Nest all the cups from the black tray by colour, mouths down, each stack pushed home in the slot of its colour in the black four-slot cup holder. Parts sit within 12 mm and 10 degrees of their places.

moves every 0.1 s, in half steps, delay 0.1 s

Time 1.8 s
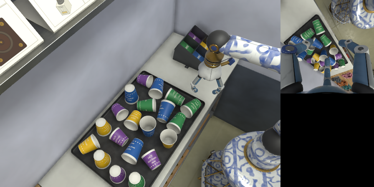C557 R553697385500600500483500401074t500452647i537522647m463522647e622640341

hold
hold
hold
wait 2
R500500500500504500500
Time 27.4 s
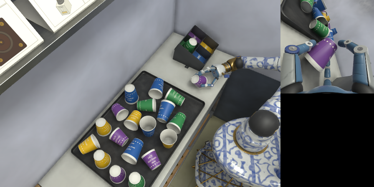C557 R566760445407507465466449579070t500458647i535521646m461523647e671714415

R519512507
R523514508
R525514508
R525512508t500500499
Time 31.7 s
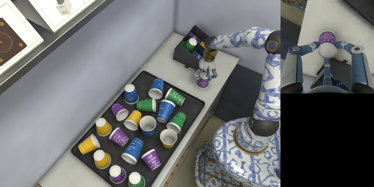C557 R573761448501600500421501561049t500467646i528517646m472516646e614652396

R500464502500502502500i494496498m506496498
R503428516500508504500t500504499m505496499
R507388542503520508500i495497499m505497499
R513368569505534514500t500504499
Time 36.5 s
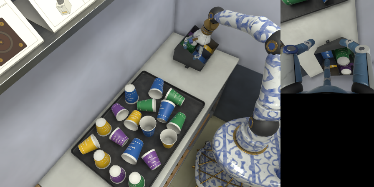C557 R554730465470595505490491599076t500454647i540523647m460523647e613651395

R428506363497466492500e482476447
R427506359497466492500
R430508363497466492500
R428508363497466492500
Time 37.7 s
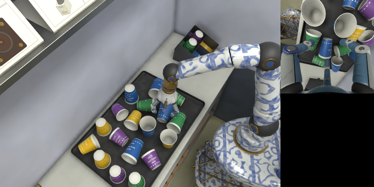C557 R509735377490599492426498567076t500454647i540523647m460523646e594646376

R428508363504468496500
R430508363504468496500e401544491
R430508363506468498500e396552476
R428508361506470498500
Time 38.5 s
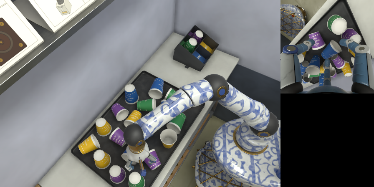C557 R480738318500600498403501526076t500454647i540523647m460523646e553667362

R465526432504484502500
R482526467
R493516492
hold
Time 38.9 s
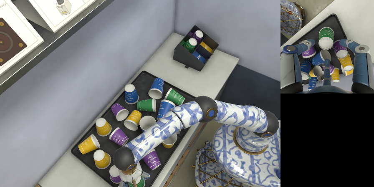C557 R474744305501600501401501517076t500454647i540523647m460523646e543679347

R498500502
hold
hold
hold
R500500500500498500500
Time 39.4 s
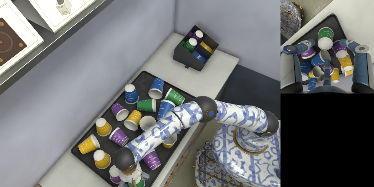C557 R474744306500600500401500517076t500454647i540523647m460523646e543679347

R502508502
R506524504
R508540505t500506500i495497500m505497500e497502520
R506550506t500511500i490495500m510495500
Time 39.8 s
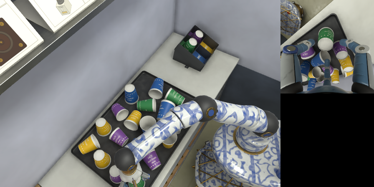C557 R474746306500600501401500516076t500454647i540523647m460523646e543679348

R504546504498500500500t500512500i489494500m510494500
R502534502t500503499i497498499m503498499
R502520502t500506498i492496498m508495498
Rt500502500i498499500m503498500
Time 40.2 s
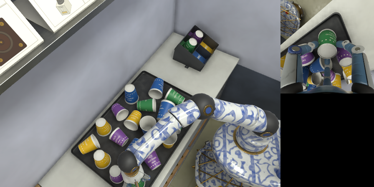C557 R475756307500600500401500516055t500465647i531518647m469518646e542681351

R500500500t500504500i496498500m503498500
Rt500506499i492495498m507496499
Rt500509497i488493496m511494496
R500488502t500507498i491495497m509495497
R502464504i492496498m507496498
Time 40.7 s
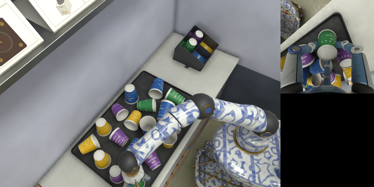C557 R475757307500600500401500516051t500467646i529517646m471517646e542681351

R510428521500506500500t500505499i493496498
R524396550498514500500i494496498m506497499
R542392583496524500500t500504499m505497499e563424562
R558410612494532500500e584418578
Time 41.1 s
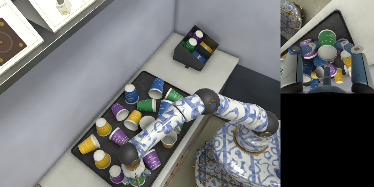C557 R477743312499600499402500521050t500467646i528516646m471517646e547673355

R566430631494540500500i495497499e602418579
R570444637494542500500e609426562
R572452639494542500500e614436544
R572456639496542502500e614446524
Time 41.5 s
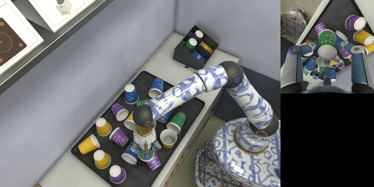C557 R490727337496600495411499546050t500467646i528516646m471517646e567656370

R572458637496542502500e607454504
R572462637494542502500
R572464637494542502500
R572466639496544504500
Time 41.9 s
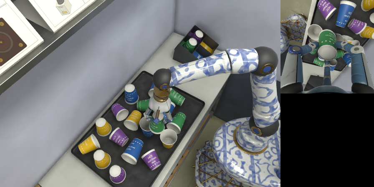C557 R505718366491599493429499570050t500467646i528516646m471517646e591646371

R572470637496544504500
R575474641496546506500
R575478641496546506500
R574480637498546506500
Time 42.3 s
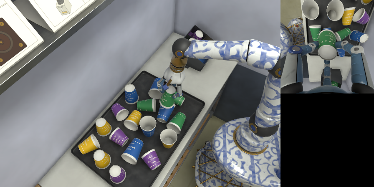C557 R518712391485599493451499587049t500467646i528516646m471516646e603642365

R574484639498546506500
R574490639499546508500
R574494637501546510500
R574496637501546510500e516508547
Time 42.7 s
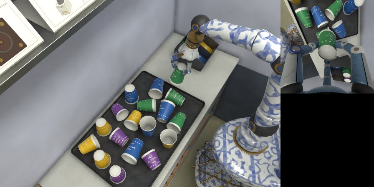C557 R535708425477597497487500599049t500467646i528516646m471516646e606642368

R574500639503548510500e518512557
R575502641503548510500
R572504637503548510500
R572508637505548512500
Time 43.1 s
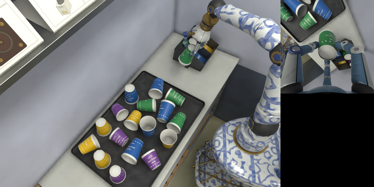C557 R550708454470595506521500598049t500467646i528516646m471516646e609645380

R568512631507546510500
R559518620507542510500
R539524593507532508500
R516528557504520504500
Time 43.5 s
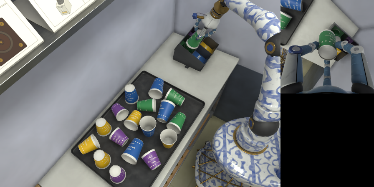C557 R565710482467593518552501585049t500467646i528516646m471516646e612650393

R502522528504510502500
hold
hold
hold
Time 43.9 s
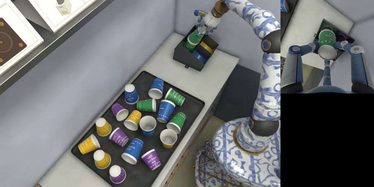C557 R567714490467592523560501580049t500467646i528516646m471516646e612653398

R498500500
hold
R498500500
hold
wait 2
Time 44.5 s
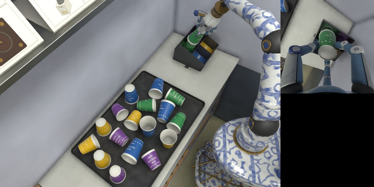C557 R567715490467591524560501580049t500467646i528516646m471516646e612653398

R498514502
R494532504500502500500
R488550507500502498500
R483558509502502498500
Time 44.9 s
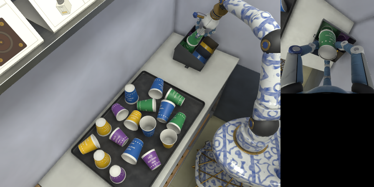C557 R566719491467591524560501580049t500467646i528516646m471516646e611653399

R481560513e498516522
R479560514
R481552513
R483544511t500502499i497499499m503497499
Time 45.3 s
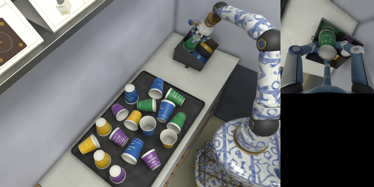C557 R562732494468592524561500579049t500467646i528516646m471516646e610657403

R488532507t500501500i499499500m501499500
R492524505t500499500i499500500m500501500
R494516504i500499500m500501500
R496510504t500499500i501500500m499501500
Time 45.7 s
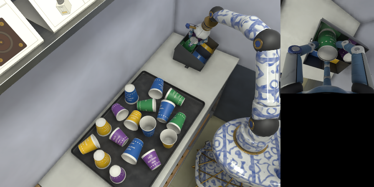C557 R560737495468591525561500579052t500466646i529517647m470517646e609659407

Rt500498500i501500500m499501500
R500502500t500494500i505503500m496503500
Rt500490500i509505500m492505500
Rt500493500i507505500m493504500
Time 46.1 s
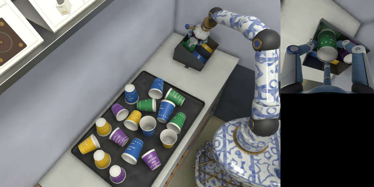C557 R559739496468592525561500579060t500461646i533519647m467519646e608660407

Ri504503500m496502500
Ri501501500
hold
R502498498
hold
R500498500
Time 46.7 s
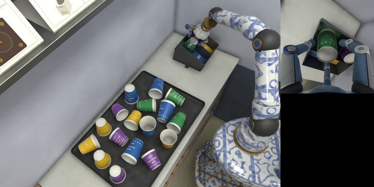C557 R559739496468592525561500579072t500456646i538522647m462522646e609660407

hold
hold
R504472498
R508442493
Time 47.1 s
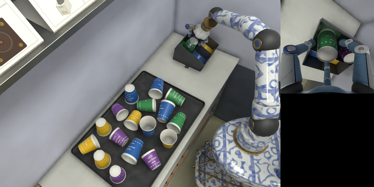C557 R559739496468591525561500579072t500456646i538522647m462522646e609660407

R511410491
R513394491t500497500i503501500m498502500
R511402491t500495500i504502500m496503500
R510426493i504502500
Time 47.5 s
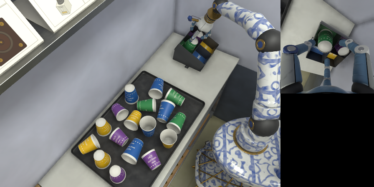C557 R562722494468591525561499579073t500455646i538522647m461522646e609656402

R504458498
hold
hold
hold
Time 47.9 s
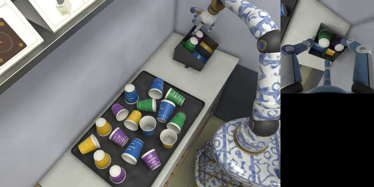C557 R563711493468591525561500579081t500451646i542524647m458524646e609655400

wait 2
R498500498
R484504495498496500500
R457510489496488498500
R424520480494480496500
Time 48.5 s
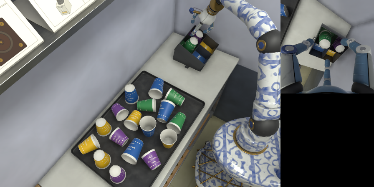C557 R560712492468592523559500581081t500451646i542524647m458524646e609655401

R395530464492472495500e449522522
R372538447489464493500e429528521
R350542429489456491500e413536516
R337548408489450489500e398542510
